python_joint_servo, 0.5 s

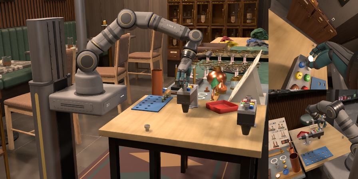R joints -27 41 -20 73 -20 86 121, 517 16 140, 0 0 -100, -29 -96 0, 25, tips 13 20 105, 20 58 105, 5 59 105. Torso joints 519. Base. Camera 857 -1341 488, -38 89 -25, 92 38 -3
arm.servo_j([-0.469, 0.712, -0.343, 1.275, -0.345, 1.504, 2.119])
arm.gripper.move(0.025)
arm.move_thumb(0.013, 0.020, 0.105)
arm.move_index(0.020, 0.058, 0.105)
arm.move_middle(0.005, 0.059, 0.105)
torso.move(0.519)
base.move(0.000, 0.000, 0.000)

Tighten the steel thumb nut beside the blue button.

arm.servo_j([-0.473, 0.302, -0.286, 1.852, -0.691, 0.779, 1.500])
arm.gripper.move(0.026)
arm.move_thumb(0.013, 0.021, 0.105)
arm.move_index(0.020, 0.059, 0.106)
arm.move_middle(0.005, 0.058, 0.105)
